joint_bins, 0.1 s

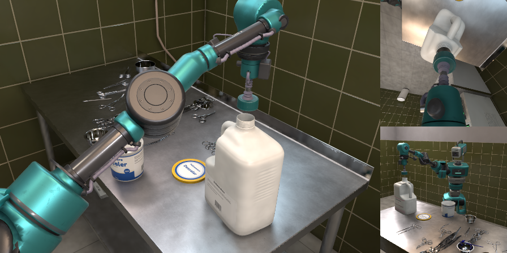R joints 137 30 104 20 50 107 -132, 456 -522 332, 0 0 -100, 99 -17 0, 0. Torso joints 472. Camera -261 -491 672, 86 12 -50, 13 -99 0

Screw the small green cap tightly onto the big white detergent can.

117 127 125 129 135 125 128 0 133
